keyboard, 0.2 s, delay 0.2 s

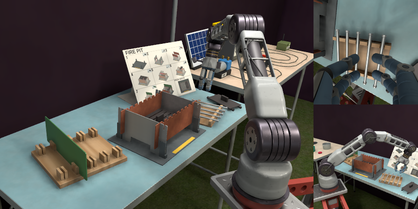R 267 564 1435, -13 95 -29, 29 32 90, 22, tips 18 -19 146, 18 19 146, -18 20 146, -18 -19 146. Base. Camera 681, 3 42 91, 100 -6 0

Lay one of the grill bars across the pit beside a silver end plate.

> d3 f15 w4 e1
